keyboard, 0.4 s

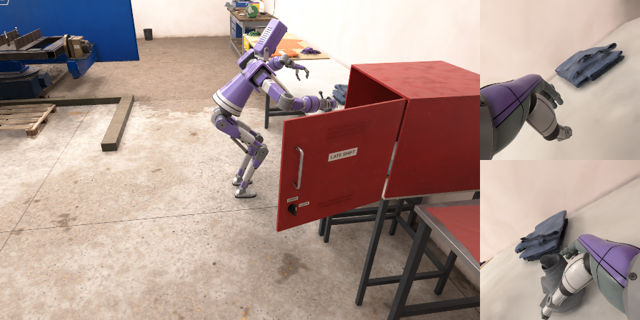R 641 882 2383, -8 40 91, 100 0 9, 96, tips 15 -12 123, 21 106 124, 4 107 125, -12 107 122. L 521 814 2791, 34 94 0, -94 34 0, 47, tips 15 -16 124, 21 -78 125, 4 -78 125, -12 -78 122. Base. Camera 1742, 0 50 87, 100 0 0

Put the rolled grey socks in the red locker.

R> f2 w6 L> x1
